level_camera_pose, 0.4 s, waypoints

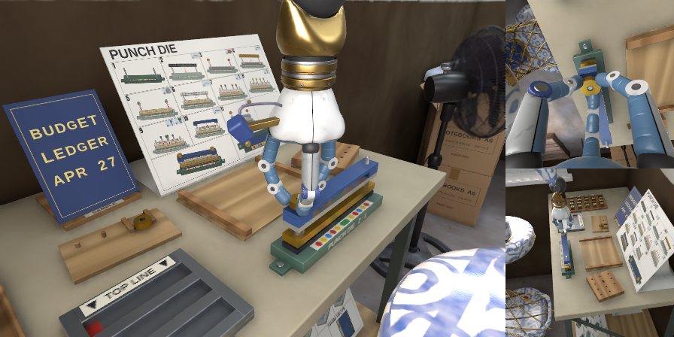R 60 226 366, 0 100 1, -3 -1 100, 21, tips 0 -18 146, 18 7 146, -12 14 146. Base. Camera 1126, -1 44 90, 100 2 0
R515557341500600501497499600021t500500500i500500500m500500500 B500500500

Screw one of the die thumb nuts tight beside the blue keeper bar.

R515554341500600501498499600028t500496500i503502500m496502500
